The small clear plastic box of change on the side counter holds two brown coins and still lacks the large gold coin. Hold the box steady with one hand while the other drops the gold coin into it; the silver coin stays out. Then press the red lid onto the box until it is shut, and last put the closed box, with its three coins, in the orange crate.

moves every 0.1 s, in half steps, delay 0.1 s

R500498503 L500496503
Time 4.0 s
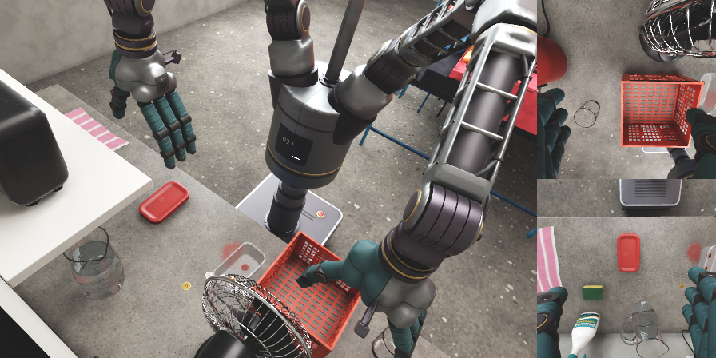C547 R446656429500600500581500442202t500381732i537616735m500616735r463616735e482521524 L574668321500600500418500557202t500620732i537383734m500383734r463383734e615536416

Li500497499r500497499
Li500483493r500483493
Li500472487r500472487
Li500464478r500464478
Li500474482r500474482
Li500481486r500481486
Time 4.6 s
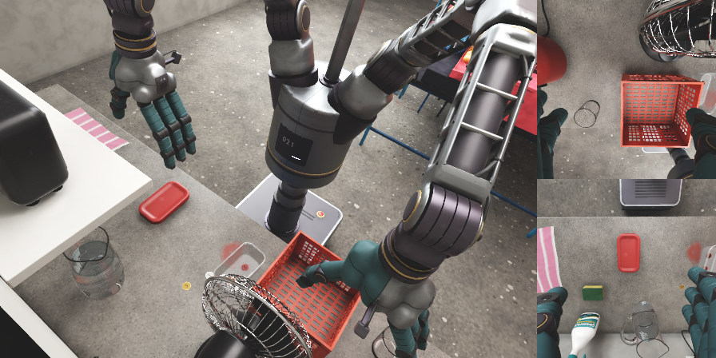C547 R446656429500600501581500442202t500381732i537616735m500616735r463616735e482521524 L574668321500600500418500557202t500619732i537349717m500383734r463349717e615536415

hold
hold
Lt500499500m500501500
R506502498500504497500t500506500i500494500m500494500r500494500 L500496506t500494500m500506500
R513508491500510494500t500511500i500489500m500489500r500489500 L498498507t500489500m500512500
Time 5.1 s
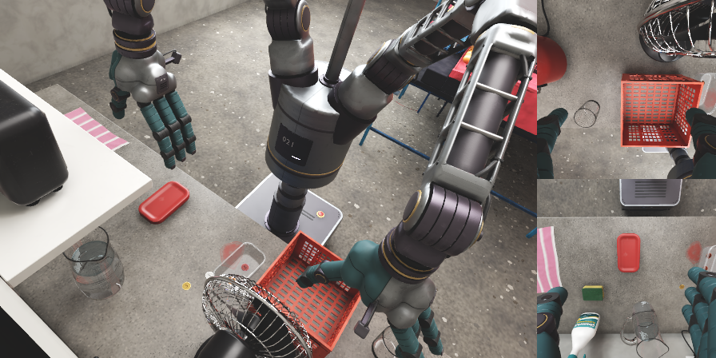C547 R446656429500600501581500442202t500381732i537616735m500616735r463616735e482521523 L574668321500600501418500557202t500619732i537336707m500384735r463336707e615536415

R525518480502518487500t500506502i500497501m500497501r500497501 L497500508500498500500t500489500m500512500
R536526471503524482500t500498499i500501499m500501499r500501499 L494502511500496500500t500491500m500511500
R542534466503528479500t500501499i500497499m500497499r500497499 L492502515500496500500t500493500m500511500
R543536465501530477500t500502499i500497499m500497499r500497499 L490504519500496500500t500494500m500511500
R545536466501532477500t500504500i500497500m500497500r500497500 L489506523500494500500t500494499m500511499
